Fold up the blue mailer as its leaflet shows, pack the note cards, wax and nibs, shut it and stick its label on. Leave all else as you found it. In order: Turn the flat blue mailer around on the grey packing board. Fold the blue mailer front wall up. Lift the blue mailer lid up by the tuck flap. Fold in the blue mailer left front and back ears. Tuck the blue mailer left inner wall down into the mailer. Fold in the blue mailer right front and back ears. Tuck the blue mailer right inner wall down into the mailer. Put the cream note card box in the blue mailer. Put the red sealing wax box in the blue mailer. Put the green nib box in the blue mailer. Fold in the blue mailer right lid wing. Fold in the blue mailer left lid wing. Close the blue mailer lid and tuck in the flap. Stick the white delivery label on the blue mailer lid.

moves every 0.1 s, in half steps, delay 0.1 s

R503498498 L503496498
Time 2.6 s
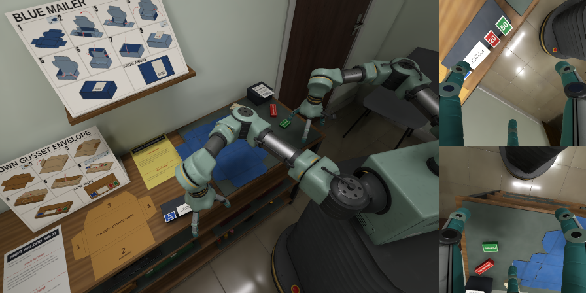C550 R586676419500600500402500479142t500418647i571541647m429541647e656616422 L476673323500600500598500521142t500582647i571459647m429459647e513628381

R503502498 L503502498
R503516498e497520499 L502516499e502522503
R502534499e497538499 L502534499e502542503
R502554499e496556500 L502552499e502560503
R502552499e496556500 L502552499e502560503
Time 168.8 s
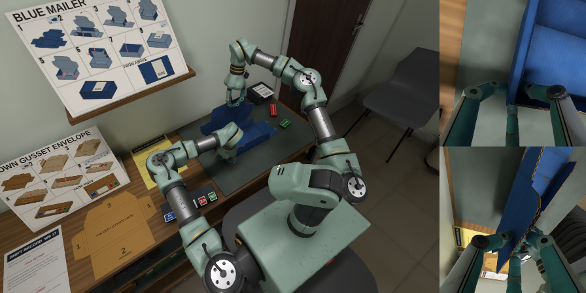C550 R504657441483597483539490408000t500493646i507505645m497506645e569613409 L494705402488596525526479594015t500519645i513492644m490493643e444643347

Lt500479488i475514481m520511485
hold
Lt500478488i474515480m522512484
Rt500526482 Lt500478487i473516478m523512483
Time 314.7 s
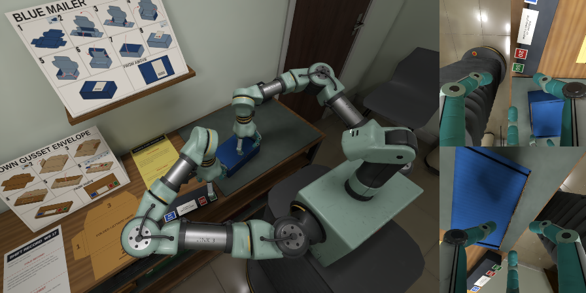C550 R517679396505600493554491416062t500461647i533519647m466520646e583614415 L480671347500600500410500545075t500545646i539477646m460478646e443634293

B487543443
B490531458
B494517477
hold
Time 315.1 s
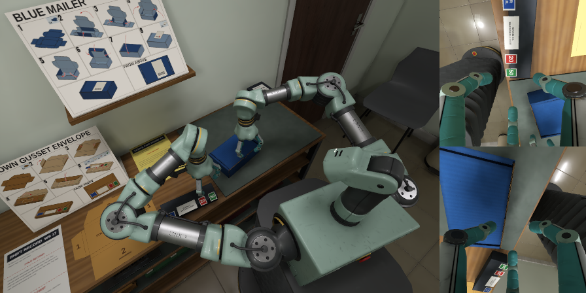C550 R518679393504600492539491409062t500461647i533519647m466520646e587614401 L474671351500600500419500559075t500545646i539477646m460478646e429634304

hold
hold
hold
hold
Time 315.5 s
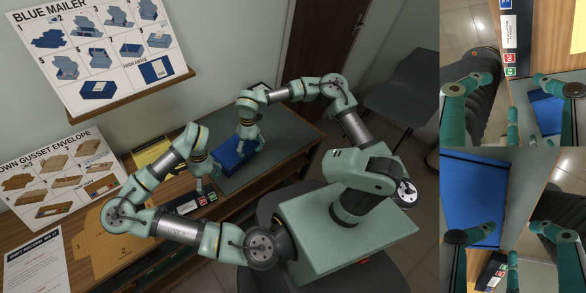C550 R520679393503600492538491408062t500461647i533519647m466520646e588614400 L475671352500600500420500560075t500545646i539477646m460478646e428634305

hold
hold
hold
R509498506501500502500t500501500i499499500
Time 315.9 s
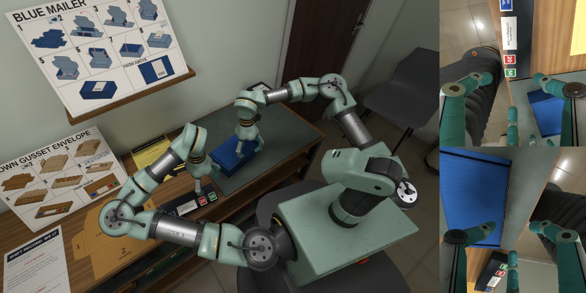C550 R518679392504600492538491408062t500461647i533519647m466520646e587614400 L474671351500600500420500559075t500545646i539477646m460478646e428634304

R530502543513498509500t500504499i496498499m503498499
R554506584527496516500t500514496i483490495m517490495
R576508615537494521500t500503500i497498500m503499500
R583508623539494525500t500513497i485491495m515492496
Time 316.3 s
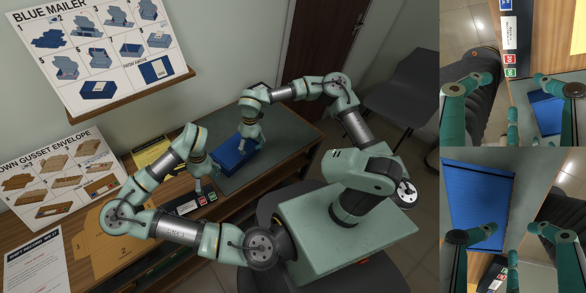C550 R522680399499600498540499408049t500467645i528516645m471517645e593614402 L474671351500600500420500560075t500545646i539477646m460478646e428634304

R582508625539492525500t500495502i507504503m495503503
R580510625541494524500i507504502m494503502
R577512624540494522500 L501498497
R579512623542494521500
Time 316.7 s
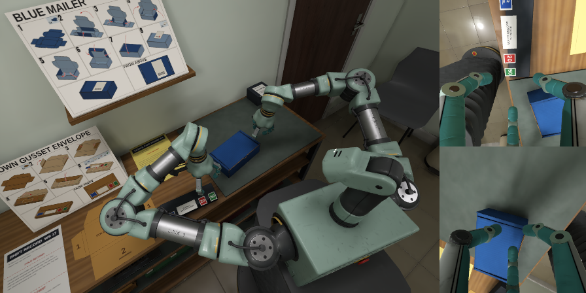C550 R536682422484596522541526413045t500468646i526515646m474515646e615615407 L475671351500600500420500560075t500545646i539477646m460478646e428634304

R580512625542494521500
R581512626543494522500
R581512626543494522500
R580514625542494521500
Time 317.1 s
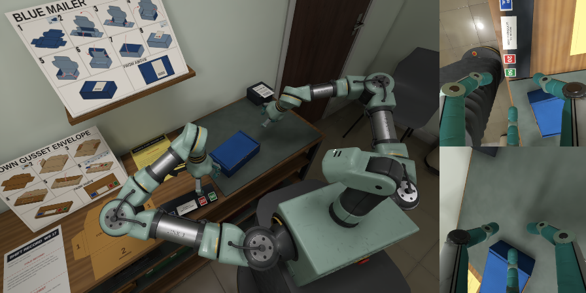C550 R548684446471585544539552424053t500466647i530517646m470517646e634622408 L474671351500600500420500560075t500545646i539477646m460478646e428634304

R580514625542496521500
R578514626542496521500e570574491
R577514629542496521500
R569520627541496519500
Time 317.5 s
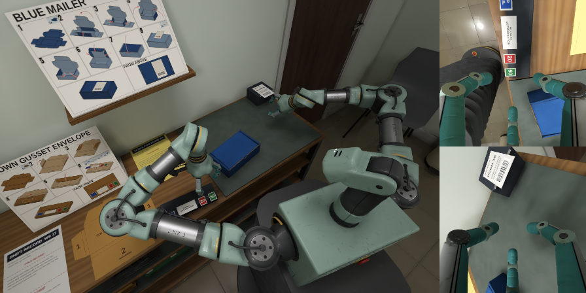C550 R562686469459567562533574441053t500466647i530517646m470517646e651635407 L474671351500600500420500560075t500545646i539477646m460478646e428634304

R541540621533498515500
R508558609524500511500
R490550573
hold
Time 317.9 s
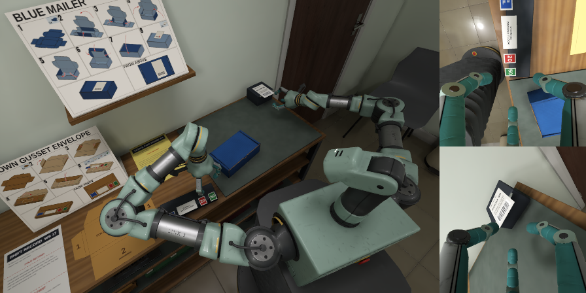C550 R570692491452549573527587458053t500466647i530517646m470517646e654649407 L475671351500600500420500560075t500545646i539477646m460478646e428634304

hold
hold
hold
hold
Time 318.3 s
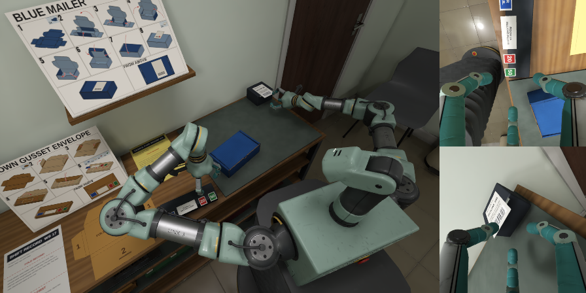C550 R569696496452547574525588460053t500466647i530517646m470517646e651653408 L474671351500600500420500560075t500545646i539477646m460478646e428634304

hold
R497498499
R496496500
hold
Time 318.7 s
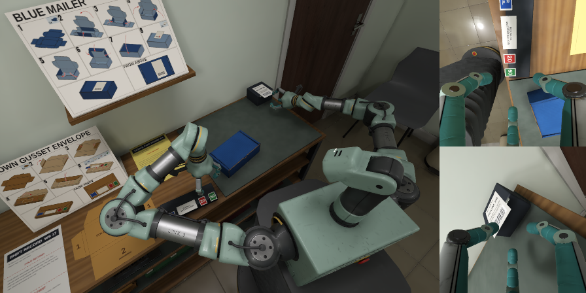C550 R569696496452547574525588460053t500466647i530517646m470517646e650653408 L474671351500600500420500560075t500545646i539477646m460478646e428634304

hold
hold
R490496511t500504500i497498500m502499500e477490508
R479492523t500505500i496498500m504498500
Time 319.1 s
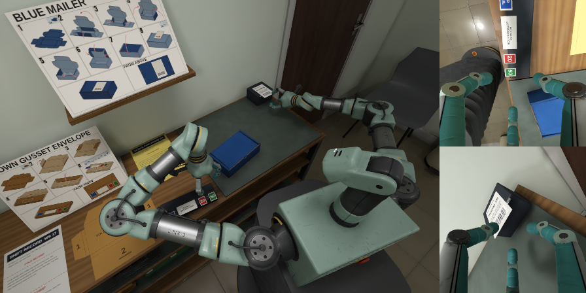C550 R568696496452547574525588460053t500466647i530517646m470517646e650653408 L475671351500600500420500560075t500545646i539477646m460478646e428634304

R473490532t500505500i496498500
R474494531t500505500i496498500m504498500
R479496527t500505500i496498500m504498500
R483496522t500505500i496498500m504498500
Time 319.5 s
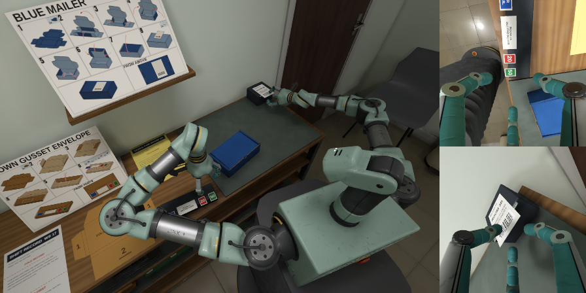C550 R563695502452547574525588460041t500473647i525515646m474515646e643651410 L474671351500600500420500560075t500545646i539477646m460478646e428634304

R491494515t500505500i496498500m504498500
R496494509t500505500i496497500m504498500
R498494504t500505500i496497500m504498500
Rt500505500i496497500m504498500
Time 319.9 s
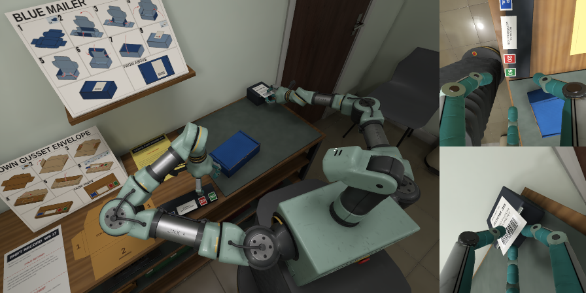C550 R562694505452547574525588460030t500479647i520512646m479512646e638650412 L474671351500600500420500560075t500545646i539477646m460478646e428634304

Rt500505500i496498500m504497500
R502496496t500505500i496498500m504497500
R503494498t500505500i496498500m504497500
R502494499t500505500i496498500m504498500
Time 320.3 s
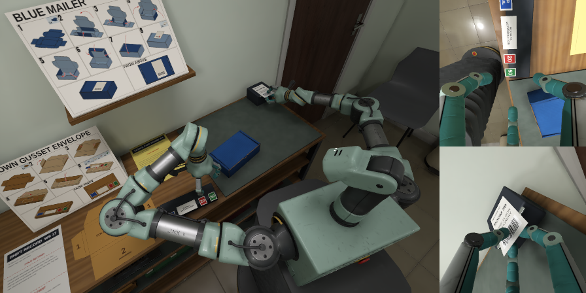C550 R561694505452547574525588460018t500485647i516509647m484509646e638650412 L474671351500600500420500560075t500545646i539477646m460478646e428634304

Rt500505500i496498500m504498500
R501496497500498500500t500505500i496497500m504498500
Rt500505500i496497500m504498500
R502496496t500501500i495497500m504497500
